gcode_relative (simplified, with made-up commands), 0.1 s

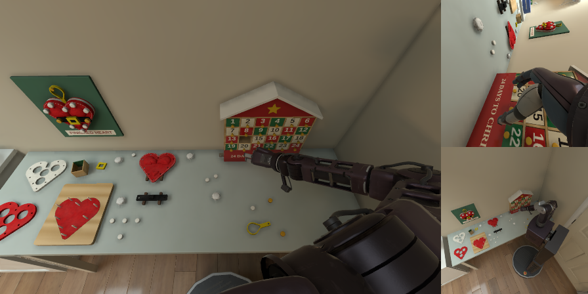R 448 -353 892, 54 -31 -78, 61 78 11, 70, tips 13 -2 105, 20 81 105, 5 81 105, -8 34 55, -18 33 50. Base. Head -26 52. Camera 118 -36 1522, 56 -27 -79, -44 -90 0

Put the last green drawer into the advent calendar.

G91 G1 X4.9 Y15.2 Z0.4 A1.6 B0.7 C-1.6 S70.7
